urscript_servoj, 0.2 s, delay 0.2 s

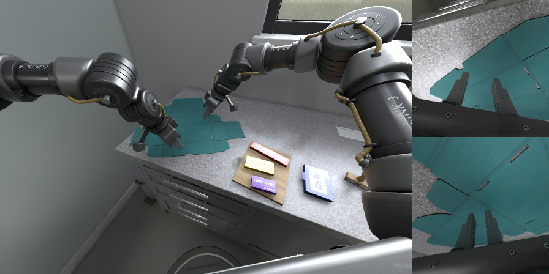R joints 116 17 -124 82 -39 22 112, 664 -88 50, 25 37 -89, -81 58 1, 18. L joints 111 21 -98 116 -65 1 133, 498 47 50, 24 -30 -92, 82 57 3, 41. Torso joints 634. Base. Head -8 44. Camera 129 -11 424, 71 -10 -69, -14 -99 0
servoj([2.0318, 0.2919, -2.1702, 1.4298, -0.6791, 0.3886, 1.9497]) # right
rq_move(214) # right
servoj([1.9422, 0.3587, -1.7065, 2.0304, -1.1359, 0.0251, 2.3177]) # left
rq_move(161) # left
set_torso([0.634])
set_base([0.000, 0.000, 0.0000])
set_head([-0.1413, 0.7696])

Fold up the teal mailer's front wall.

servoj([2.0071, 0.3159, -2.1630, 1.4278, -0.5503, 0.5749, 1.5772]) # right
rq_move(146) # right
servoj([1.9385, 0.2070, -1.7208, 1.7538, -1.1065, 0.2530, 1.7423]) # left
rq_move(39) # left
set_base([0.000, 0.000, 0.0002])
